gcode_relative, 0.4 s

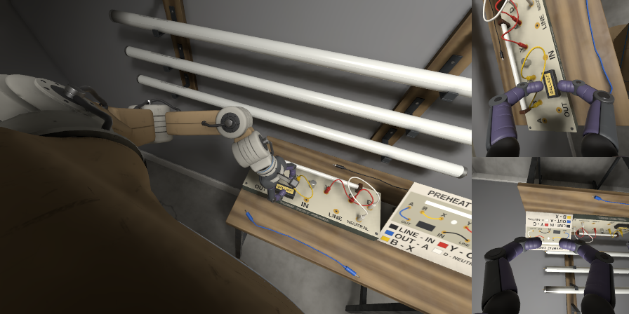R 343 -349 1011, 58 27 -77, -42 91 0, 25, tips 0 -21 130, 0 21 131. L 389 160 891, 41 -34 -84, -91 -14 -39, 20, tips 0 19 130, 0 -18 131. Base. Head 46 53. Camera 67 53 1448, 42 44 -80, 72 -69 0

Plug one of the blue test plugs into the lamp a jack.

T1 G91 G1 X0.3 Y-0.5 Z-0.3 A0.0 B0.0 C0.0 S25.1
T2 G91 G1 X42.8 Y-4.3 Z-30.4 A28.7 B-5.6 C-8.0 S20.4
